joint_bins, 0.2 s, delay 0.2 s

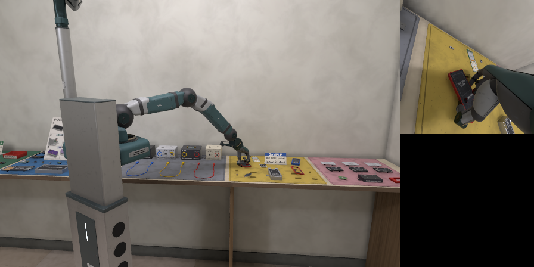R joints 25 73 63 7 -12, 723 -295 859, -3 -13 -99, 97 -25 0, 36, tips 15 12 112, 16 82 113, 6 43 74. Torso joints 743. Base. Camera -696 -947 1405, 80 55 -22, 56 -83 -1

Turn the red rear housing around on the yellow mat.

128 129 127 128 128 84 128 132 123 128 124 123 128 128 128 128 128 128 128
